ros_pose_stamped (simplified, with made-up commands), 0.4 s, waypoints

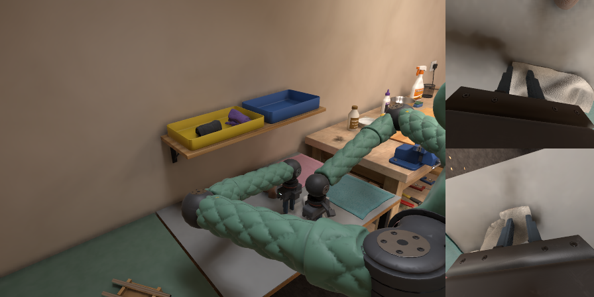R 534 -136 23, 0 -7 -100, 0 100 -7, 25. L 686 -139 21, 1 0 -100, 0 -100 0, 29. Camera -49 678 856, 75 -50 -43, -57 -82 -6
right_pose: {position: {x: 0.5343, y: -0.1356, z: 0.0230}, orientation: {x: 0.002, y: 0.999, z: -0.034, w: 0.001}}
right_gripper: {position: 0.0254}
left_pose: {position: {x: 0.6859, y: -0.1388, z: 0.0206}, orientation: {x: -1.000, y: -0.001, z: -0.003, w: 0.000}}
left_gripper: {position: 0.0288}

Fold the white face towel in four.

right_pose: {position: {x: 0.5339, y: -0.1356, z: 0.0124}, orientation: {x: 0.002, y: 0.999, z: -0.033, w: 0.000}}
right_gripper: {position: 0.0215}
left_pose: {position: {x: 0.6864, y: -0.1388, z: 0.0125}, orientation: {x: -1.000, y: 0.001, z: -0.004, w: -0.001}}
left_gripper: {position: 0.0258}
